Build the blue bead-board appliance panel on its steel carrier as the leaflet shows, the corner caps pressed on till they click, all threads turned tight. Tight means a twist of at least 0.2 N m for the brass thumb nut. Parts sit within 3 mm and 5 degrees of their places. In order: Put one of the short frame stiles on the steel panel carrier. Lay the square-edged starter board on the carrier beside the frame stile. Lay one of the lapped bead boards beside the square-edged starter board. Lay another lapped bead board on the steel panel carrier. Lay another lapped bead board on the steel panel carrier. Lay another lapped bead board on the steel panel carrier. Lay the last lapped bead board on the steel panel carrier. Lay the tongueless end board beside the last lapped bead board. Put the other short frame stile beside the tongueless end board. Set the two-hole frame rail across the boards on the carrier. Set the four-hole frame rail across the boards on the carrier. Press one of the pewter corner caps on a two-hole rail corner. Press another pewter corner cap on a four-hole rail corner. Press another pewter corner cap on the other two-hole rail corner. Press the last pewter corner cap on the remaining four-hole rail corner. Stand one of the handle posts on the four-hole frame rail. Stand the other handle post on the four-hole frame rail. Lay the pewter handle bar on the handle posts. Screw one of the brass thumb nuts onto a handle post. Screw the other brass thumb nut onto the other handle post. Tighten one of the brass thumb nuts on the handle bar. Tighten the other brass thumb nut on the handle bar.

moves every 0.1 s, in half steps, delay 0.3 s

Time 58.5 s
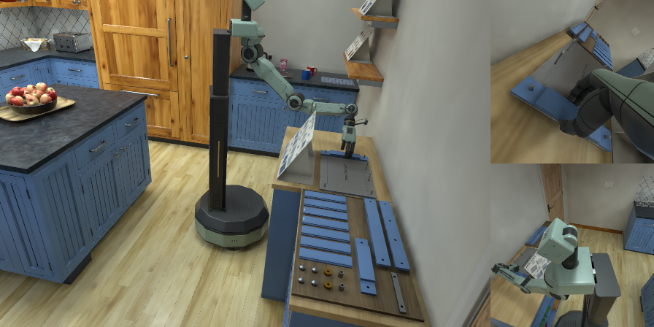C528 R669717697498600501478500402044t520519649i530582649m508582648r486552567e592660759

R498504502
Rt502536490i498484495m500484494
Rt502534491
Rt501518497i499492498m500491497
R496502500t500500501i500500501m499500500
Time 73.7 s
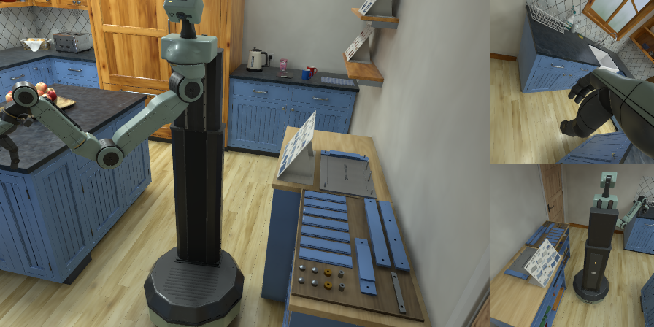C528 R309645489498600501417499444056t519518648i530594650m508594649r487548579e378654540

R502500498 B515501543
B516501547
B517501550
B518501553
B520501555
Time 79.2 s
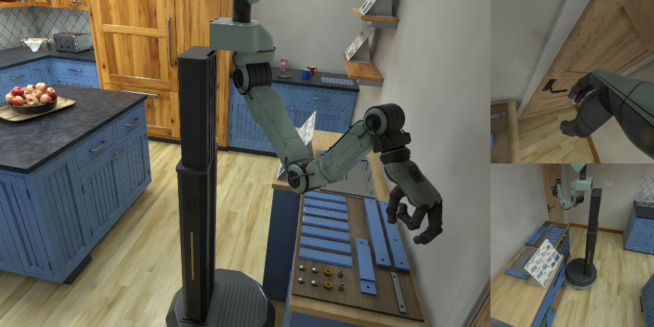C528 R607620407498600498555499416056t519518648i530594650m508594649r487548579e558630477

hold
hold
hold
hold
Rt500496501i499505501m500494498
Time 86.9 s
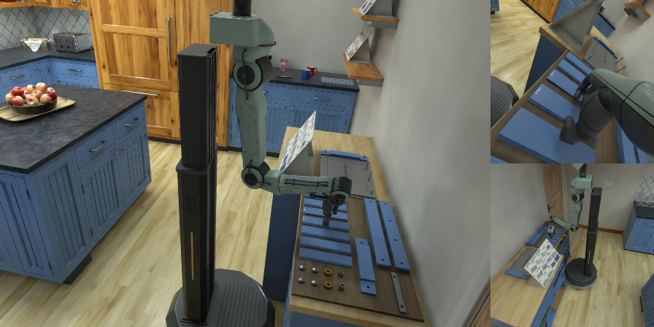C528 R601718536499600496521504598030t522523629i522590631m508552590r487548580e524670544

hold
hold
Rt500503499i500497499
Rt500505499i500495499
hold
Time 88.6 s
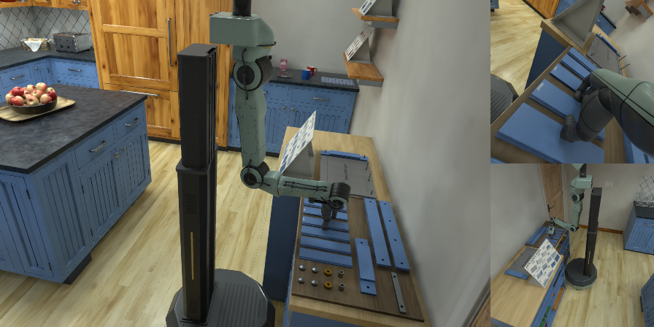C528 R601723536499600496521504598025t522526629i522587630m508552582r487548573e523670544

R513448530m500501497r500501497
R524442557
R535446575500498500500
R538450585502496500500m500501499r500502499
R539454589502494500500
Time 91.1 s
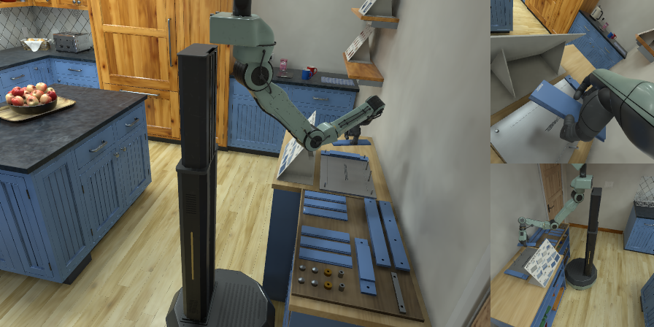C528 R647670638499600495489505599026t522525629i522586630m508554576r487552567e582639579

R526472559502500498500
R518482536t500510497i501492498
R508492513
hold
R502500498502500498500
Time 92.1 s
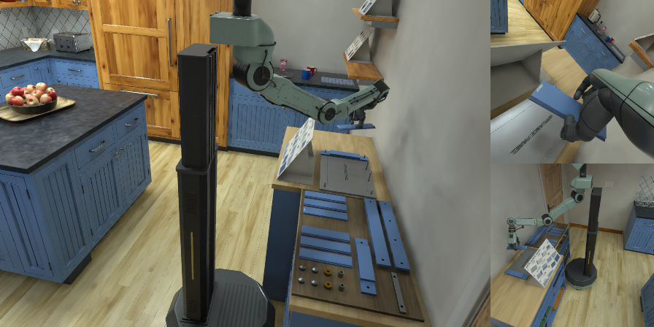C528 R657659662500600495487505599025t522526629i522587631m508554576r487552567e593616593

R500540500e500536500
R500546500e500538500
R500538500e500536500
R500534500e502534500
R500532500e502534500
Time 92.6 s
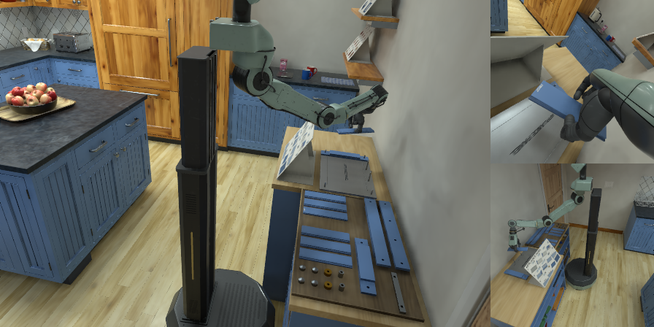C528 R657668661500600495487505599025t522526629i522587631m508554576r487552567e592624593

R500534498e500536500
R500534500e500536500
R500536500e500536500
R500534500e500536500
R500534500e502536500
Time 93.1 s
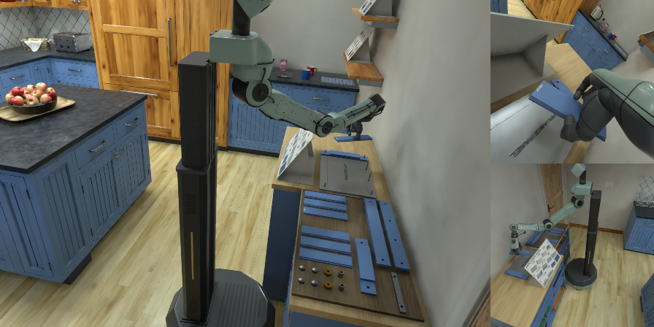C528 R657677661500600495487505599025t522526629i522587631m508554576r487552567e592632593

R500538500e500538500
R500538498e500538500
R500534498e500536500
R500532500e500534500
R498532500e500534502
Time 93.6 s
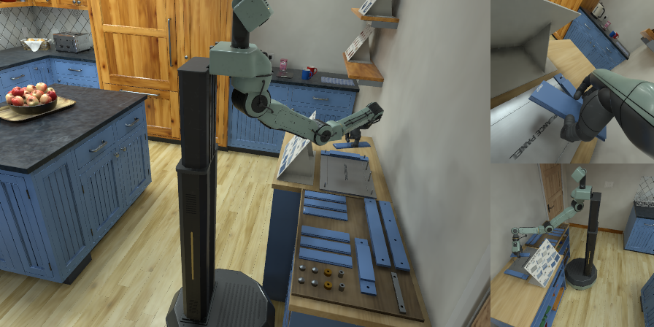C528 R657687662500600495487505599025t522526629i522587631m508554576r487552567e592642593

R498534500e500534502
R500532500e502534500
R500534500e502536500
R500536500e502536500
R500536500e500536500
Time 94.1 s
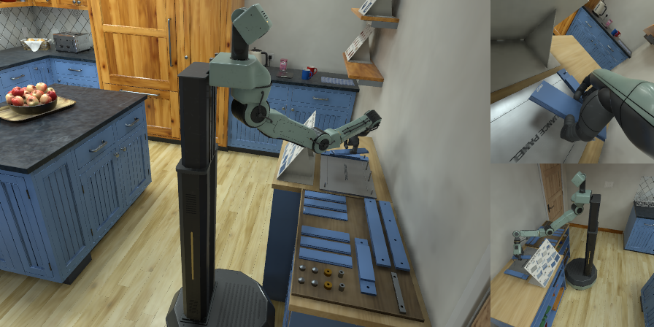C528 R657697661500600495487505599025t522526629i522587631m508554576r487552567e592652593

R500534500e502536500
R500526498e502534502
R500516498e502526502
R500506500e502512502
hold
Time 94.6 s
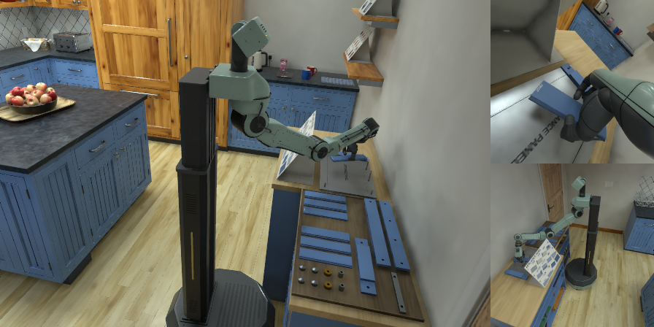C528 R657707662500600495487505599025t522526629i522587631m508554576r487552567e592662593

hold
hold
hold
R503514516500514500500
R505528532500528500500
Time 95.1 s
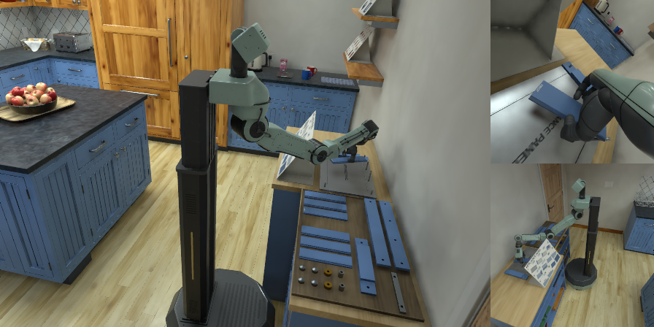C528 R657709662500600495487505599025t522526629i522587631m508554576r487552567e593666593

R506532536500534500500
R506530536500536500500
R506530536500530500500
R506528534500522498500
R504516524502512498500
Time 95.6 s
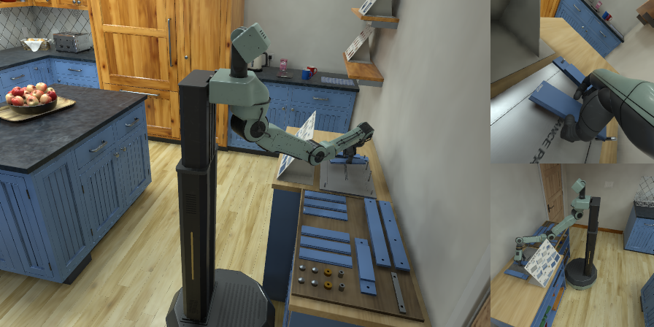C528 R658714668498600495508505600025t522526629i522587631m508554576r487552567e590668595

R501506508502504498500
R500500500
hold
R500498500
R500494502505502505500
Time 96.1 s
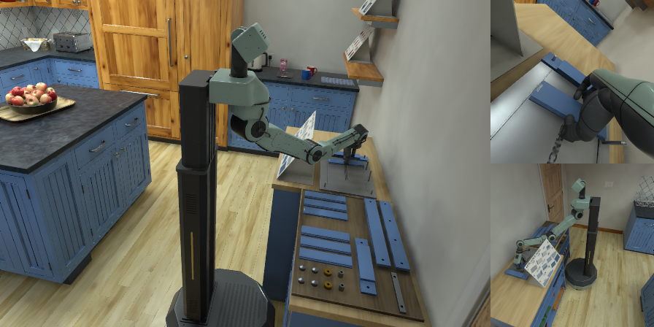C528 R659719674498600495521505598025t522526629i522587631m508554576r487552567e588669598

R500490502508502509500
R502494500505502505500
hold
hold
R498502500
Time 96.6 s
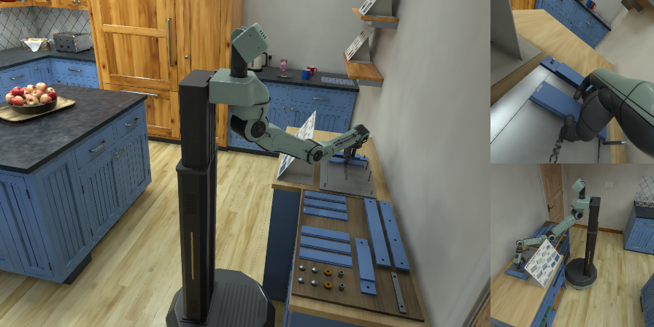C528 R659718674495600499522502597025t522526629i522587631m508554576r487552567e589668597

hold
hold
hold
R500504500
R500510500500500498500
R500512500
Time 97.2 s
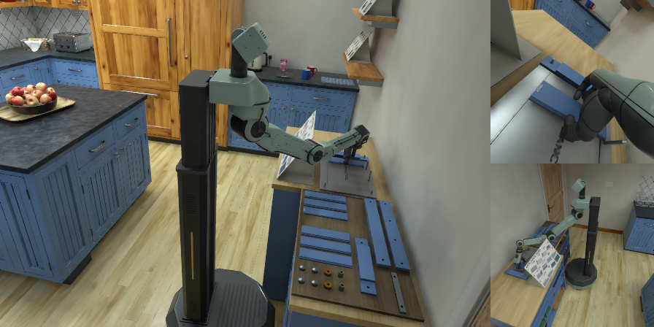C528 R659718674494600499523502597025t522526629i522587631m508554576r487552567e589668597

R498512500
R498506500
R496502501
R498502500501500504500
R498504498501500506500
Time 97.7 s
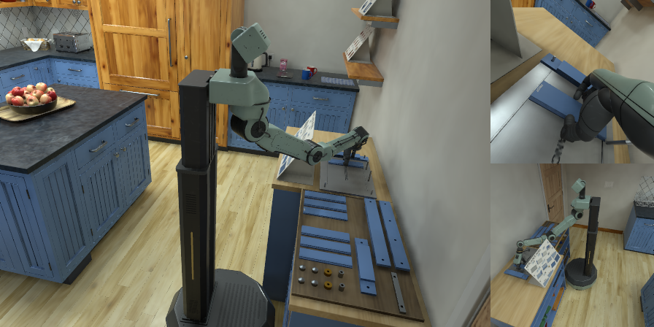C528 R659721674495600499523502597025t522526629i522587631m508554576r487552567e588669597

R498502498
hold
R498500500
hold
Rt501507498i501493498
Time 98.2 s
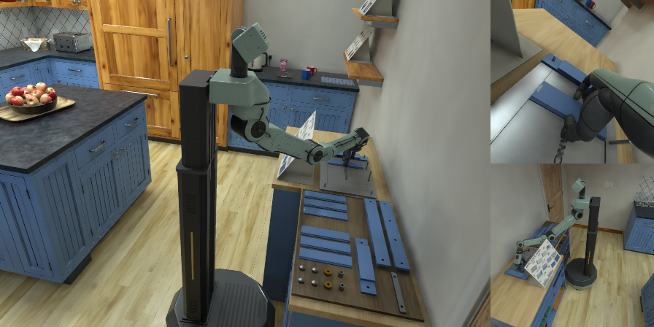C528 R659722674493600499523502597025t521526629i522587631m508554576r487552567e589668597

Rt500502499i500498499
R498500500504500499500t500499500i500501500
R498500500508500497500
R500498502511500494500t500499500i500502500
R501496506515498493500t500498500
R502496510517498491500t500498500i500502500
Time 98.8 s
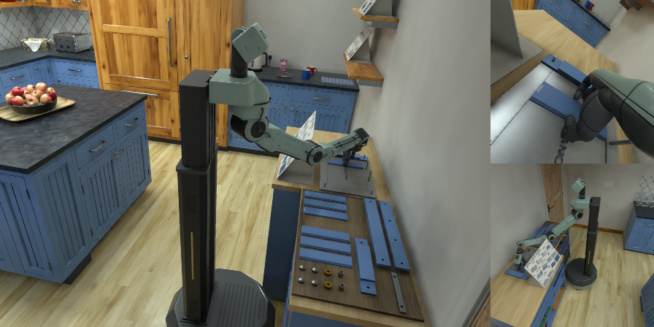C528 R658722674493600501523500597026t521526629i522587631m508554576r487552567e588669597

R505498515519500491500t500498500
R505498519519500491500
R504498524517500493500
R506498525515500493500
R506498525513500494500m500500501r500500501
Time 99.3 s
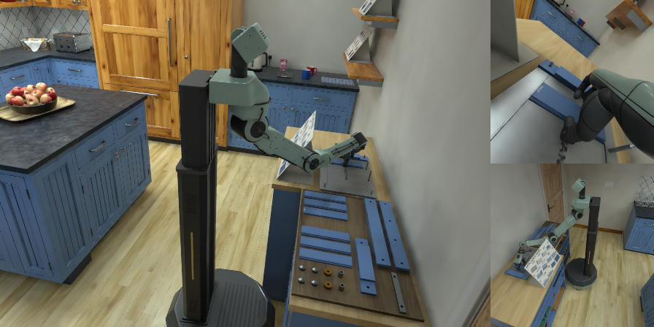C528 R659721678501599516521484596030t521523629i522590631m508554576r487552567e585676593

R504500526510500496500r500499501
R504498524
R503498520
R504500513
R503500508
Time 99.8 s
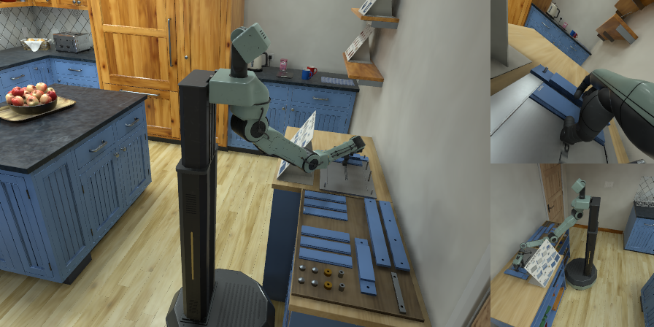C528 R661720686506596527520472594030t521523629i522590631m508554576r487551568e585676594

hold
hold
R499498496
R499496494m500499502r500500501
Rm500499506r500498506
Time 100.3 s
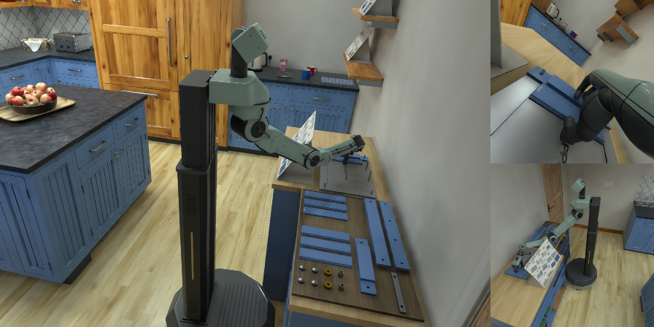C528 R662720688506596528520472594030t521523629i522590631m508554576r487551568e586674595

R500498498m500498509r500497508
Rt501500500m500499509r500498508
Ri500499499m500500507r500499505
R500496498i499501500r500500503
R499478496t500499501r500500502
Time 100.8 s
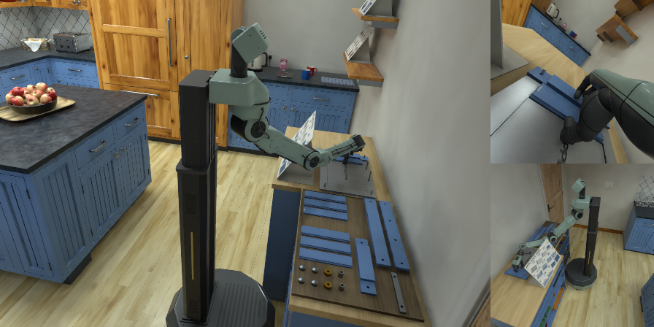C528 R662720687506596528520472594029t521523629i522590631m508552585r487548576e585675595

R499458492i500501501m500500501
R493452473
R488462451
R489480447500500500500
R492492455
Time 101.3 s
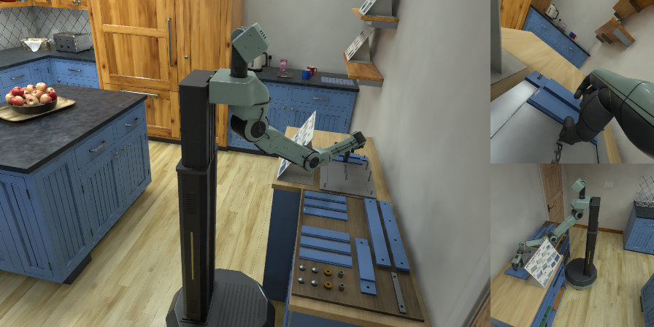C528 R662713686506596528520472594031t522522630i522591631m508552589r487548579e585675594

R496500474
R499502492
hold
hold
hold
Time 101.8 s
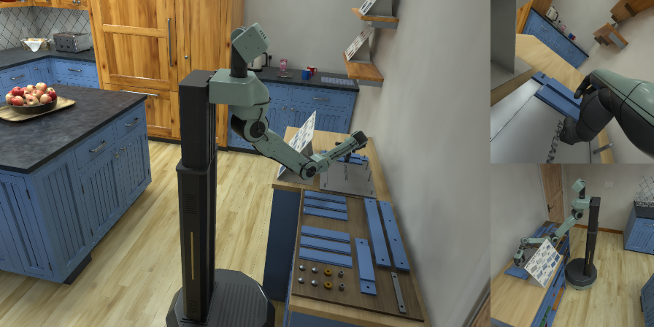C528 R659709675506596528520471594031t522522630i522591631m508552589r487548579e582683588

R500492498e500494500
R500478500e500480500
R500464500e500466500
R500452500e502458500
R500450500e502458500
R500456500e500460500
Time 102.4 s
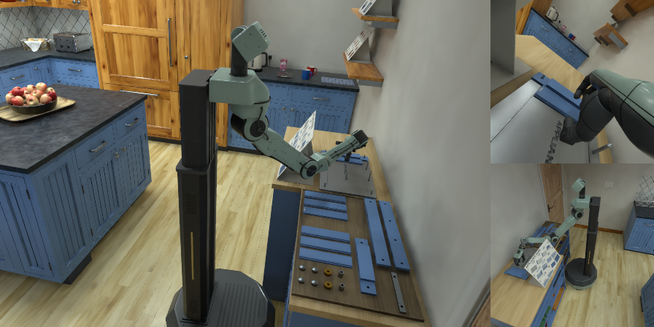C528 R659707675506596528520472594031t522522630i522591631m508552589r487548579e582681588

R500462500e500462498
R500464500e500462498
R500462500e500462498
R500462498e500462498
R500460498e500462498
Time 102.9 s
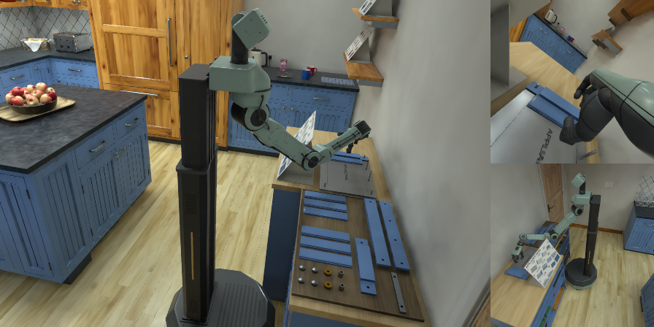C528 R659695675506596528520472594031t522522630i522591631m508552589r487548579e583670588

R500462500e500462500
R500470500e498464498
R498484500e498474498
hold
R500500500
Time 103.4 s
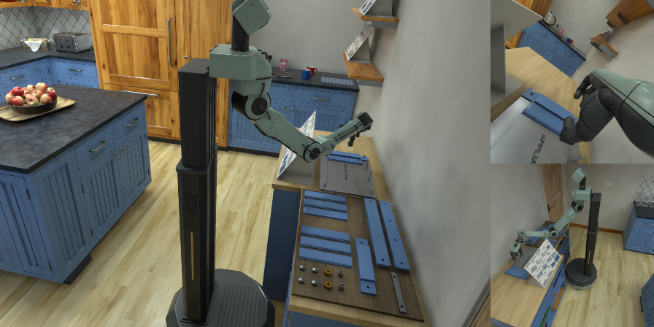C528 R659684675506596528520472594031t522522630i522591631m508552589r487548579e583659588

hold
hold
R497500496
R488506478
R476514455496500503500
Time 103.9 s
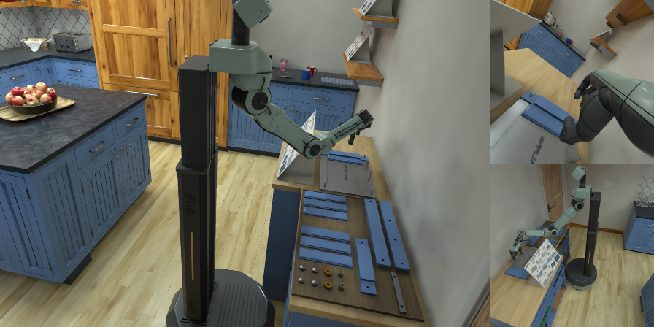C528 R659682675506596528520472594031t522522630i522591631m508552589r487548579e582656588

R467522435493500505500
R459526424491498506500
R456528416491498508500
R453528414489498510500
R453530414487498510500
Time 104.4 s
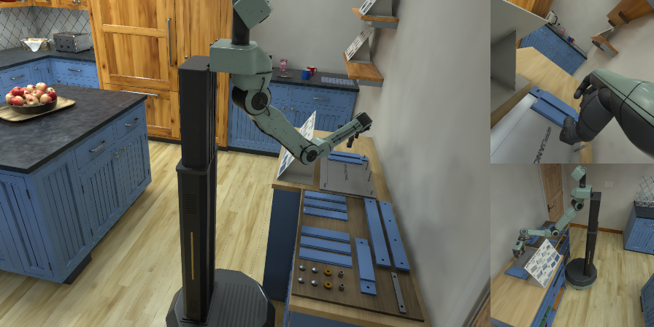C528 R655685666505597525521474594031t522522630i522591631m508552589r487548579e578663583

R453530414486498511500
R455530412486500511500
R455530412486500511500
R453532412486498511500
R453532412486498511500
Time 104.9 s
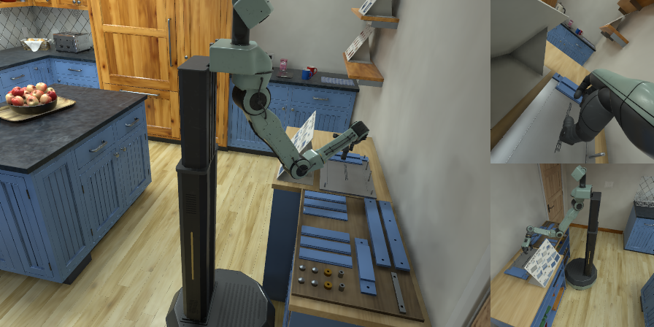C528 R642693642498599516521485597031t522522630i522591631m508552589r487548579e568674572

R453530414486498511500
R455530414487498508500
R455530412487498508500
R453530412489498508500
R456528416493498505500
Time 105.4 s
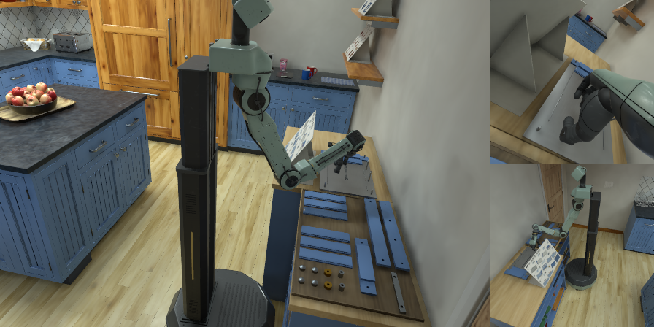C528 R628701618490599504522499598031t522522630i522591631m508552589r487548579e558682562

R459526422495500505500
R465522437
R474516454
R486510474
hold
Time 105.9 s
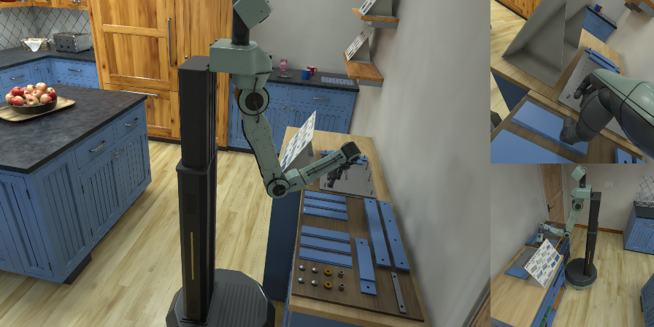C528 R616709594486599497521506598031t522522630i522591631m508552589r487548579e546688553

hold
hold
R502518500500498500500
R502538500
R502542502
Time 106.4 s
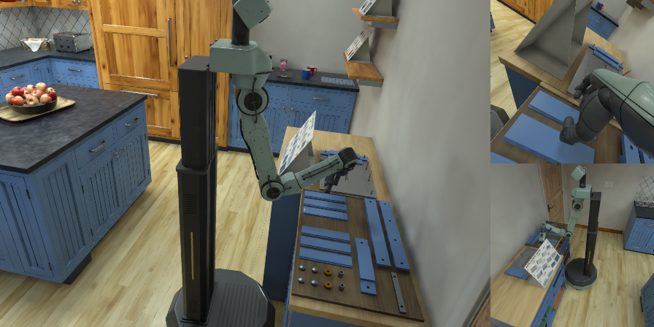C528 R612712587485599496521507598031t522522630i522591631m508552589r487548579e542689551

R502538502
R500532500
R500524500
R500512500
R500504500
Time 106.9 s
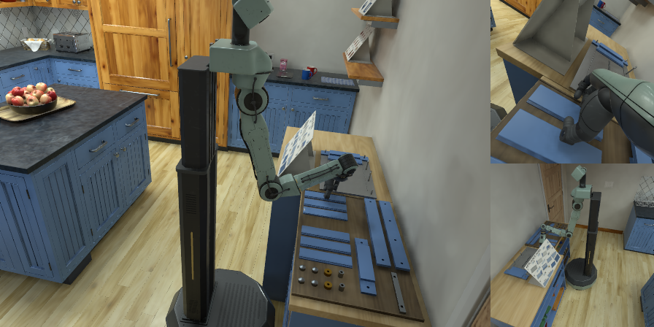C528 R613720588484599496520507598031t522522630i522591631m508552589r487548579e540690551

hold
R500502498498500500500
hold
Rt500502499i500499500
Rt500505499i500495500
hold
